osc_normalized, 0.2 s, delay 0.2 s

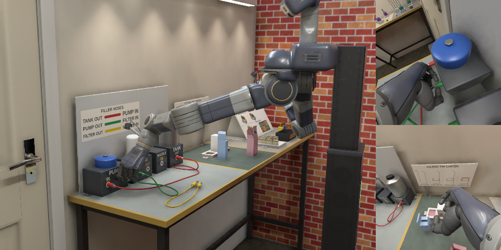R 444 -418 229, 19 62 -76, 96 -29 0, 19, tips 17 23 106, 17 71 108, 6 43 74, -10 40 66, -21 39 60. L 638 240 38, 26 -16 -95, -10 -99 13, 8, tips 14 -32 104, 18 -64 108, 6 -45 63, -10 -43 56, -22 -42 51. Base. Camera -215 1529 534, 41 -89 -18, -91 -42 1

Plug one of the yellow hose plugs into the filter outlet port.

[0.000, 0.000, 0.000, 0.000, 0.000, 0.000, 0.61, 0.000, 0.000, 0.000, 0.000, 0.000, 0.000, 0.000, 0.000, 0.000, 0.000, 0.000, 0.000, 0.000, 0.000, 0.000, -0.106, -0.016, 0.099, 0.013, -0.009, -0.133, 0.60, 0.000, 0.000, 0.000, 0.004, 0.007, 0.001, 0.000, 0.006, 0.024, 0.000, 0.000, 0.000, 0.004, 0.010, 0.013, 0.000, 0.000, 0.000]
